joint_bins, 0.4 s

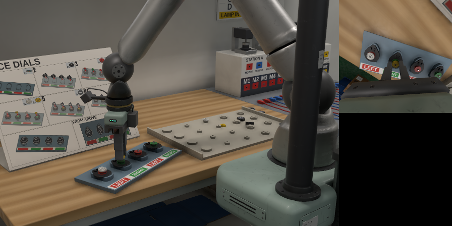R joints -20 32 26 117 -24 36 18, 378 300 52, 1 0 -100, 69 -72 0, 19. Torso joints 509. Base. Camera -608 863 507, 77 -56 -29, -59 -81 0

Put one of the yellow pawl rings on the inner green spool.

127 130 126 129 126 125 130 25 128 128 128 128
